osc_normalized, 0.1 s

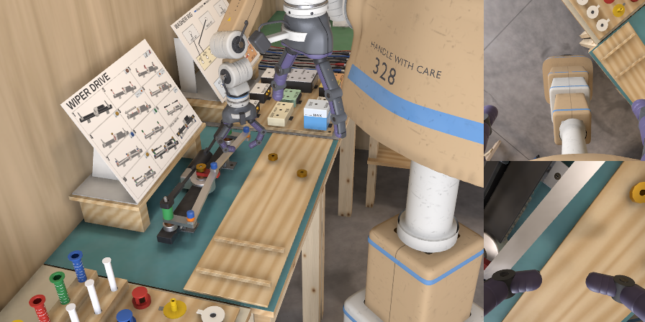R 141 -533 108, -1 -1 -100, -95 30 1, 37, tips 0 -28 130, 0 26 130. L 346 21 526, 0 0 -100, 0 -100 0, 126, tips 0 75 146, 0 -74 147. Base. Camera 802 607 915, -42 -73 -54, -84 54 -7

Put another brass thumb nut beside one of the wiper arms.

[-0.142, -0.050, -0.049, 0.001, 0.002, 0.074, 0.40, 0.000, 0.000, 0.000, 0.000, 0.000, 0.000, 0.000, 0.000, 0.000, 0.000, 0.000, 0.000, -1.00, 0.000, 0.000, 0.000, 0.000, 0.000, 0.000, 0.000, 0.000, 0.000]
